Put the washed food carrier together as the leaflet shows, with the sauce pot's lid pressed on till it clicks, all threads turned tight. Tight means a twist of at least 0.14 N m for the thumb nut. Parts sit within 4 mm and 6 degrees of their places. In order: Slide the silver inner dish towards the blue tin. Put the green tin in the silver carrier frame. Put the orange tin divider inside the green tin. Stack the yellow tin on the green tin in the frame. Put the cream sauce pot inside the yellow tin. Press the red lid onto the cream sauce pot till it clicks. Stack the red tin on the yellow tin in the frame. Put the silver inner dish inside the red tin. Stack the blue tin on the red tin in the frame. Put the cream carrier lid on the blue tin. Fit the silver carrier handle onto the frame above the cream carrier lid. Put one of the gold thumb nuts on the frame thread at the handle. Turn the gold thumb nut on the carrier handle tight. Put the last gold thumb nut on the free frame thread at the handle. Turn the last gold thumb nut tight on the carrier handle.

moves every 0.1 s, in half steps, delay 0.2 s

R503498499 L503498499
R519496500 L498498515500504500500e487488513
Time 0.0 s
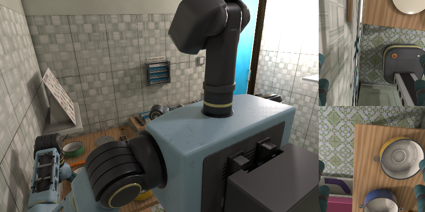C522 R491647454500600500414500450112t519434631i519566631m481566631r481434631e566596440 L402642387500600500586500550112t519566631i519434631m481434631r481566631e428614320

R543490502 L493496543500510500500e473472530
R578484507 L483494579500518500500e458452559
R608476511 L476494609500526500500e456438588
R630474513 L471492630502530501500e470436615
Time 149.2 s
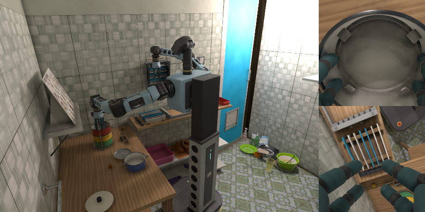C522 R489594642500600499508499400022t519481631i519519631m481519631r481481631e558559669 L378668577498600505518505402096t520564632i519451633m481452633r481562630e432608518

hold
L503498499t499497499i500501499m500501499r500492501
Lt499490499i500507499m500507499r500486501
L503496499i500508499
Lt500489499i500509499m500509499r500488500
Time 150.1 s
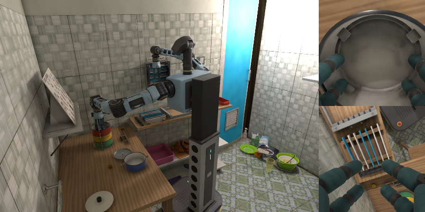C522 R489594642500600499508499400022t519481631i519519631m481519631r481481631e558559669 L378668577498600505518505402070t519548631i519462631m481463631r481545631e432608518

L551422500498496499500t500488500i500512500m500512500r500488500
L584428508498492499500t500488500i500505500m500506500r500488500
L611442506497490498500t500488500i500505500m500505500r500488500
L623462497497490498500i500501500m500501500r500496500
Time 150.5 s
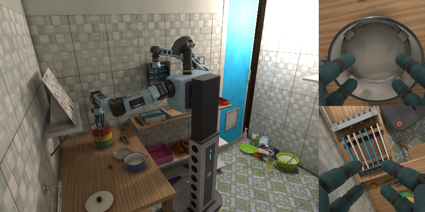C522 R489594642500600499508499400022t519481631i519519631m481519631r481481631e558559669 L383657577498600505519505402042t519533631i519475631m481476631r481532631e432604513

L617496477498488496500t500489497i500521493m500521493r500482494
L601526456498488496500t500496500i500503500m500502500r500496500
L581550439498488496500t500490497i500515495m500516494r500483495
L568564429498488496500t500501501i500493502m500492502r500504502
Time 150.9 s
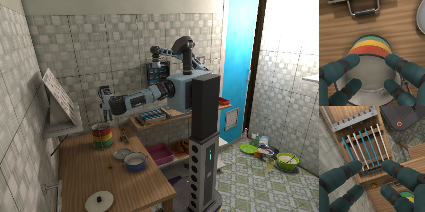C522 R489594642500600499508499400022t519481631i519519631m481519631r481481631e558559669 L400652576497600503525504403019t519520630i519485629m481486629r481518629e436597503

L560572427498490496500t500502501
L557574425499490497500m500490503
L554574425499490497500
L553572424499490497500i500498501
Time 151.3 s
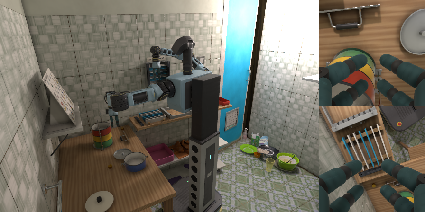C522 R489594642500600499508499400022t519481631i519519631m481519631r481481631e558559669 L411663565498600502531502405020t519519630i519483630m481483630r481518630e442588495

L553572424498492499500
L553572424498492499500
L553574424498492499500
L553572427497490498500
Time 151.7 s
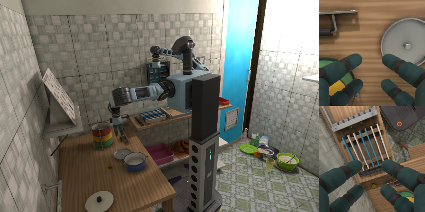C522 R489594642500600499508499400022t519481631i519519631m481519631r481481631e558559669 L418673554499600501535502406024t519520631i519480631m481480631r481520631e445582491

L546564435
L539552447498492499500
L526532464
hold
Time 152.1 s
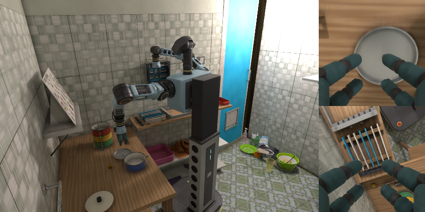C522 R489594642500600499508499400022t519481631i519519631m481519631r481481631e558559669 L425685543500600500539500408024t519520631i519480631m481480631r481520631e447578490

L507504492
hold
hold
hold
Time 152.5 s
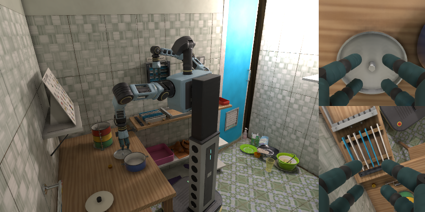C522 R489594642500600499508499400022t519481631i519519631m481519631r481481631e558559669 L428689538500600500542500409024t519520631i519480631m481480631r481520631e447577490

hold
hold
L502500501
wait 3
L503520499
L504542500
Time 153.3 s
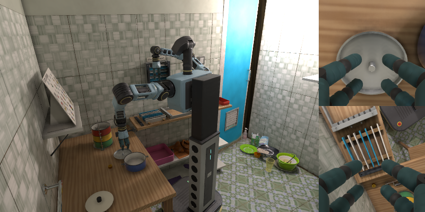C522 R489594642500600499508499400022t519481631i519519631m481519631r481481631e558559669 L428690538500600500542500409024t519520631i519480631m481480631r481520631e447578490

L504554500
L503552499
L503544499
L504536500
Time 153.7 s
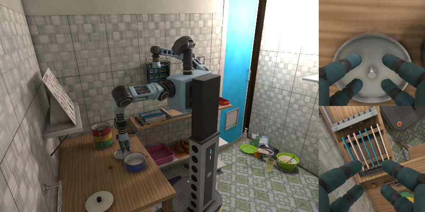C522 R489594642500600499508499400022t519481631i519519631m481519631r481481631e558559669 L428697538500600500541500409024t519520631i519480631m481480631r481520631e445583492

L504524500
hold
hold
hold
